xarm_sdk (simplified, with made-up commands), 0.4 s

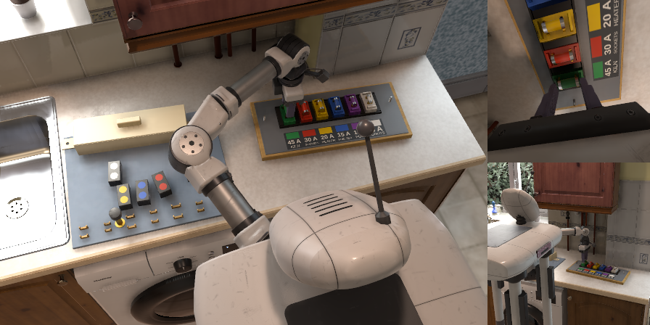R 748 -170 77, 0 -1 -100, -99 13 0, 42. Base. Camera -58 200 1252, 49 -14 -86, -30 -95 -1
arm.set_servo_cartesian([747.6, -169.9, 76.7, 180.0, -0.6, -97.2])
arm.set_gripper_position(321)
base.move(0.0, 0.0, 0.0)

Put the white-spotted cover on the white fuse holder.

arm.set_servo_cartesian([744.1, -104.6, 97.7, 180.0, -0.5, -97.7])
arm.set_gripper_position(507)
